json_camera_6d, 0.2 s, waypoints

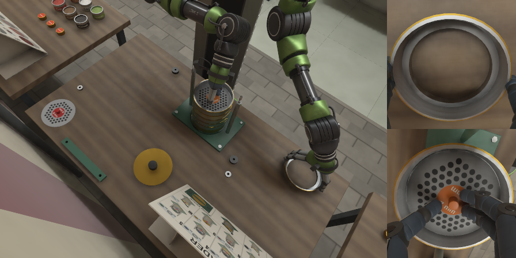R 69 -115 832, -7 45 89, 35 -82 45, 23, tips 0 -21 145, 12 19 147, -12 20 147. L 402 155 874, -5 46 89, 63 71 -33, 126, tips 0 78 143, 12 -76 145, -12 -77 145. Base. Camera 851, 6 -46 -89
{"right": {"position": [0.069, -0.115, 0.832], "rotation": [-0.932, -0.347, 0.102, 0.355, -0.821, 0.447], "gripper": 0.023, "thumb": [0.000, -0.021, 0.145], "index": [0.012, 0.019, 0.147], "middle": [-0.012, 0.020, 0.147]}, "left": {"position": [0.402, 0.155, 0.874], "rotation": [0.777, -0.538, 0.326, 0.627, 0.707, -0.327], "gripper": 0.126, "thumb": [0.000, 0.078, 0.143], "index": [0.012, -0.076, 0.145], "middle": [-0.012, -0.077, 0.145]}, "base": [0.000, 0.000, 0.000]}

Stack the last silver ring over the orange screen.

{"right": {"position": [0.062, -0.124, 0.810], "rotation": [-0.932, -0.347, 0.102, 0.355, -0.821, 0.447], "gripper": 0.026, "thumb": [0.000, -0.022, 0.145], "index": [0.012, 0.021, 0.147], "middle": [-0.012, 0.021, 0.147]}, "left": {"position": [0.394, 0.144, 0.853], "rotation": [0.777, -0.538, 0.326, 0.626, 0.707, -0.327], "gripper": 0.122, "thumb": [0.000, 0.058, 0.150], "index": [0.012, -0.058, 0.151], "middle": [-0.012, -0.059, 0.152]}, "base": [0.000, 0.001, 0.000]}
